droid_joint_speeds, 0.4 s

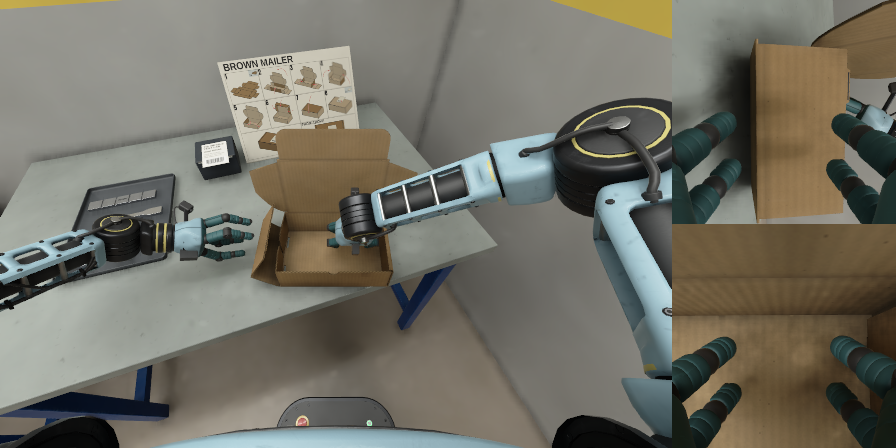R joints 101 15 -127 100 -116 54 9, 506 -39 892, 43 0 -90, 1 -100 0, 62, tips 19 -39 131, 19 39 131, -19 39 131, -19 -39 131. L joints 53 76 -81 100 -25 39 -108, 470 215 942, 30 -84 -44, -1 -47 88, 62, tips 18 39 131, 19 -39 131, -19 -39 131, -19 39 131. Torso joints 743. Base. Head 0 52. Camera 128 2 1435, 61 0 -79, 0 -100 0

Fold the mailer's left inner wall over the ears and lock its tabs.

[-0.06, -0.02, -0.01, -0.05, -0.04, -0.02, 0.01, 0.45, 0.000, 0.000, 0.000, 0.000, 0.000, 0.000, 0.000, 0.000, 0.000, 0.000, 0.000, 0.000, -0.09, -0.12, 0.09, 0.12, -0.23, -0.27, 0.20, 0.44, 0.000, 0.000, 0.000, 0.000, 0.000, 0.000, 0.000, 0.000, 0.000, 0.000, 0.000, 0.000, -0.001, 0.000, 0.000, 0.000, 0.00, 0.00]
